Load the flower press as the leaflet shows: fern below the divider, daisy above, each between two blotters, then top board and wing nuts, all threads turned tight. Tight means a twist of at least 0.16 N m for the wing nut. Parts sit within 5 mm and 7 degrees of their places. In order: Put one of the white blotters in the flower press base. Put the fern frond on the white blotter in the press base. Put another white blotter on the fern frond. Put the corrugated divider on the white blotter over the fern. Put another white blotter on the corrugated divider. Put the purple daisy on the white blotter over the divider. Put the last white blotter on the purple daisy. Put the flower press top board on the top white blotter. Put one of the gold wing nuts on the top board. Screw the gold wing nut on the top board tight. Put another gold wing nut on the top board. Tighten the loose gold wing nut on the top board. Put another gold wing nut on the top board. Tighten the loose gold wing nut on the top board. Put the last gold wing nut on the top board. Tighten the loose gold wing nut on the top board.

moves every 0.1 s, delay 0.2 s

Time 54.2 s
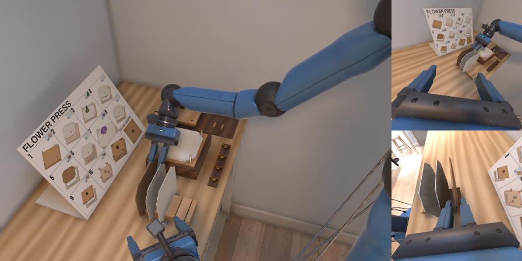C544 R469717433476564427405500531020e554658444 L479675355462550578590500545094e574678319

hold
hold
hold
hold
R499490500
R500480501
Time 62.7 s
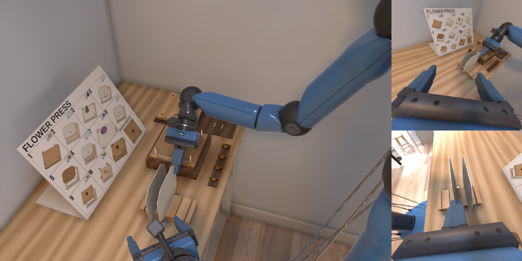C544 R485714428477565427405501531000e571669437 L479675355462550578590500545094e574678319

R510454503503500510500
R511451504503500512500
R511453510504500516500
R511459519506500520500
R508478533508500526500
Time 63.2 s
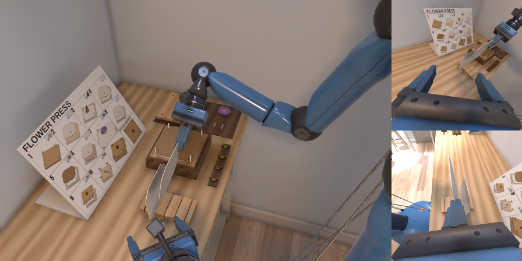C544 R488693429467564431406485531000e577672435 L479675355462550578590500545094e574678319

R505496546510499531500
R504508552511499533500
R504514551512499533500
R504522546513499530500
R505528542514499528500
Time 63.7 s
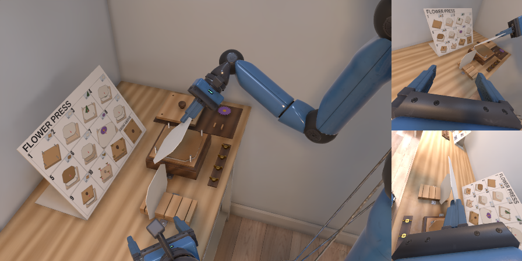C544 R492684451435548441430432522000e588675436 L479675355462550578590500545094e574678319

R505533538514498526500
R505536535514498524500
R505537533515498522500
R505535531514499521500
R504526524511499516500
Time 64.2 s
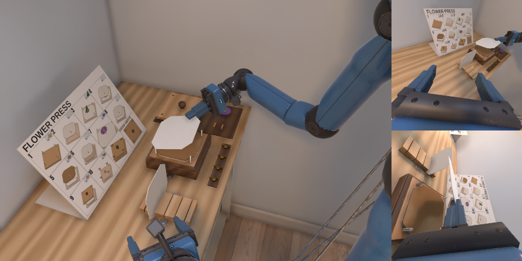C544 R495699471420526447469405501000e591674440 L479675355462550578590500545094e574678319

R503517515508499510500
R501509507504500505500
hold
hold
hold
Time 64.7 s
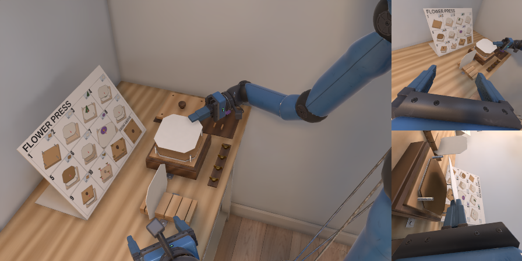C544 R496711483415513449495401484000e586670452 L479675355462550578590500545094e574678319

R501508500
R501515500
R500516500
R500515500
R500513500499499500500
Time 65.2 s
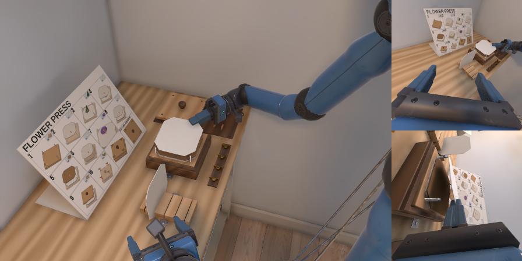C544 R497716482415513449495402484000e585669453 L479675355462550578590500545094e574678319

R500510500499500500512
R500505500499500500500
hold
hold
hold
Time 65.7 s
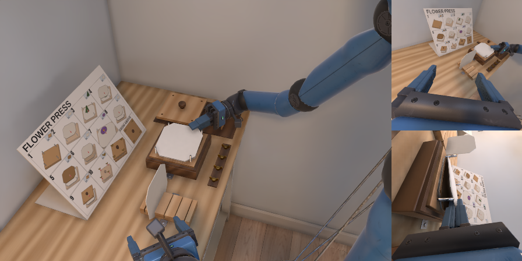C544 R496721482415512448495401485006e581666459 L479675355462550578590500545094e574678319

hold
R505500507503500499500
R511499514505500499500
R512491516507500498500
R510483515508501496540
R512478515503506490540
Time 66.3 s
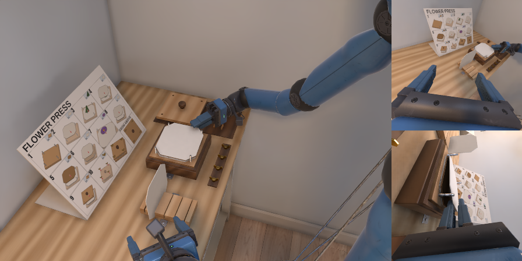C544 R499721485415515449494402481012e582666460 L478675355462550578590500545094e574678319

R515478517494512484540
R520490520483519480540
R523503523474525479540
R524510525469528481540
R525510525468530483532
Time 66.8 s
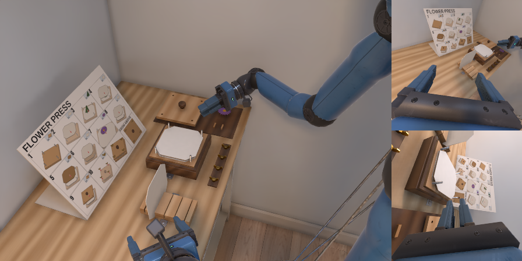C544 R507712495414533461468406490024e592672449 L479675355462550578590500545094e574678319

R525510525468531485500
R525510525468532487500
R526509525468533489500
R526509525469534492500
R526510524469535494500
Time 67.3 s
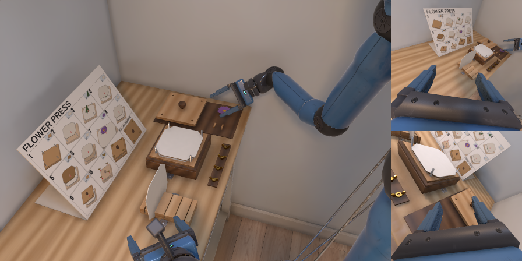C544 R521718509412546488457436564070e598675442 L479675355462550578590500545094e574678319

R526511524470536496500
R522514524473534499500
R516517522477530500500
R504518514486518500500
R494517506
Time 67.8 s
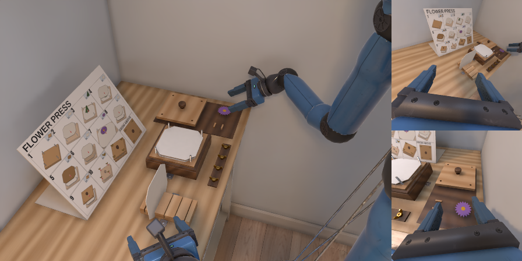C544 R534724522418555515510488599070e602676437 L479675355462550578590500545094e574678319

R494511502500501500500
hold
hold
hold
hold
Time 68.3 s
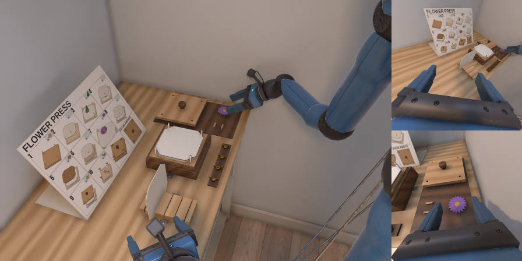C544 R534731526421557521526500597070e601676439 L478675355462550578590500545094e574678319

R494503501
R489507502
R487510503
R488511503
R491510502
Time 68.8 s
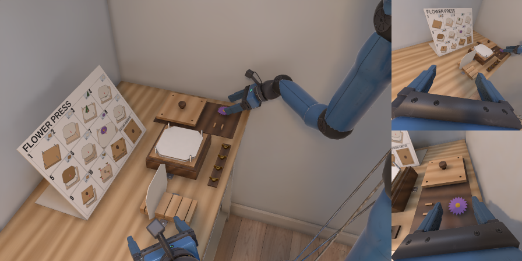C544 R532732527421557521526500597070e600675441 L479675355462550578590500545094e574678319

R495508501
R498505500
hold
hold
R501500500500501500480
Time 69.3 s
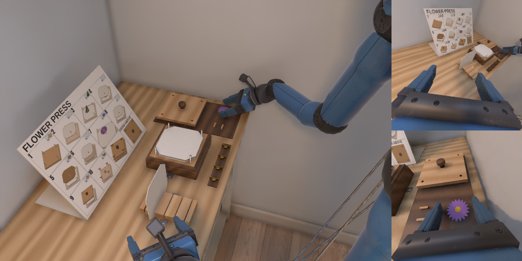C544 R528737528421557521526500597070e598674444 L479675355462550578590500545094e574678319

hold
hold
hold
hold
hold
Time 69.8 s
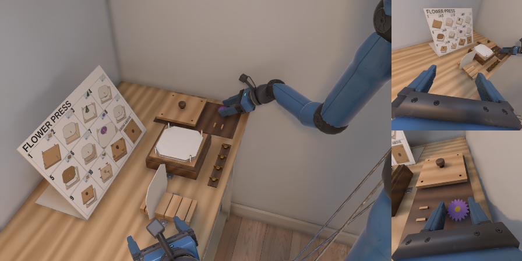C544 R528737528421557522527500596054e598674444 L479675355462550578590500545094e574678319

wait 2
R499490499
R499478498
R498465496
R496455492
R489457483
R480465474
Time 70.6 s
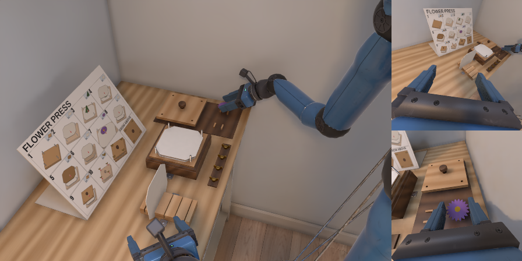C544 R527728527421557522527500596053e599675440 L479675355462550578590500545094e574678319

R473479466
R468492461
R467498459
R467499459
R467499459
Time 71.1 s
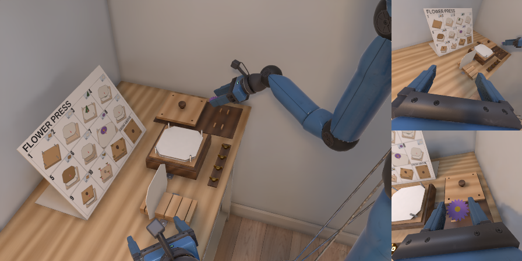C544 R518713514421558522527500596053e601677429 L479675355462550578590500545094e574678319

R467499458
R468499459
R468500459
R469503459
R473506462
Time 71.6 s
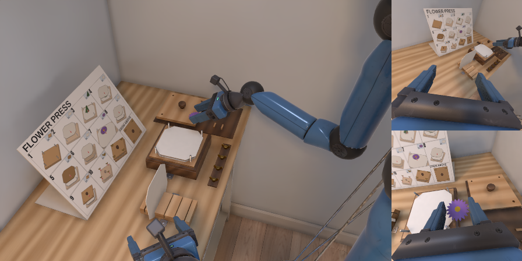C544 R498713489421557522527500596053e604678423 L479675355462550578590500545094e574678319

R481508471
R489508480
R495505490
hold
hold
